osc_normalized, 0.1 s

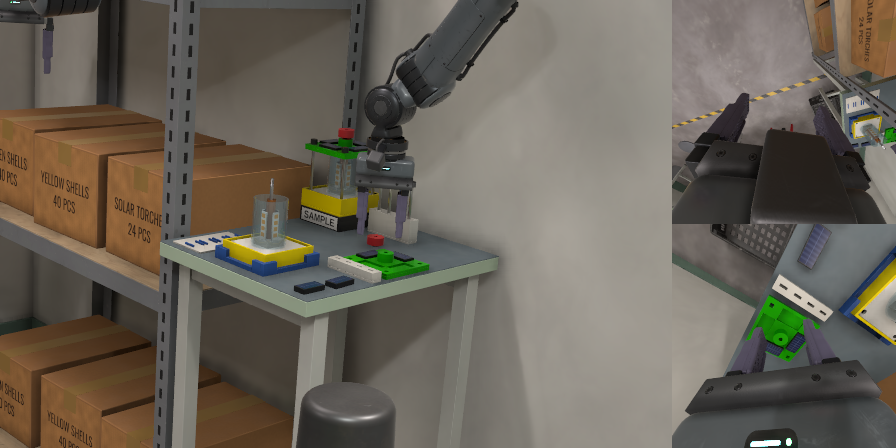R 136 -321 859, 0 0 -100, 30 96 0, 53. L 392 279 1072, 0 0 -100, 0 -100 0, 94. Base. Camera -1610 219 1339, 93 -25 -25, -24 -97 8

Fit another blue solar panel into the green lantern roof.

[-0.092, 0.109, -0.042, -0.004, -0.005, 0.284, -0.12, 0.000, 0.000, 0.000, 0.000, 0.000, 0.000, -1.00, 0.000, 0.000, 0.000]
